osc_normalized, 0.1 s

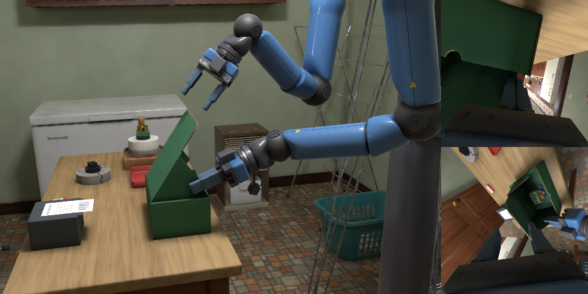R 473 4 1158, 62 22 -75, -78 29 -56, 58. L 482 146 972, 92 19 -36, -21 98 -4, 6. Base. Camera 457 1153 1351, -4 -96 -27, -100 4 -2

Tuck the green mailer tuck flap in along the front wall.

[0.090, 0.078, 0.007, -0.150, 0.036, 0.116, -0.24, 0.000, 0.000, 0.000, 0.000, 0.000, 0.000, 0.92, 0.000, 0.000, 0.000]
